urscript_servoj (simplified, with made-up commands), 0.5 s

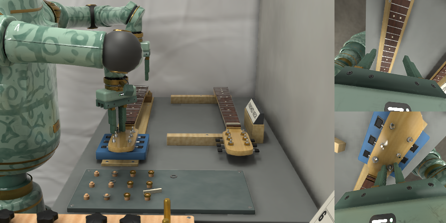R joints 93 6 -103 111 -127 94 -56, 321 33 50, 0 0 -100, -72 -70 0, 21. L joints 80 76 -71 134 128 -116 6, 343 314 141, 0 0 -100, 100 0 0, 75. Torso joints 339. Base. Camera 502 -1183 469, -3 96 -29, 100 3 -1
right: servoj([1.6181, 0.1030, -1.8002, 1.9430, -2.2202, 1.6470, -0.9759])
right: rq_move(207)
left: servoj([1.3952, 1.3287, -1.2384, 2.3399, 2.2274, -2.0327, 0.1034])
left: rq_move(81)
set_torso([0.339])
set_base([0.000, 0.000, 0.0000])

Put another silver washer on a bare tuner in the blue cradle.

right: servoj([1.6636, 0.1840, -1.7491, 2.0288, -2.1910, 1.7000, -1.0073])
right: rq_move(196)
left: servoj([1.3930, 1.3258, -1.2401, 2.3394, 2.2237, -2.0316, 0.1049])
set_torso([0.340])
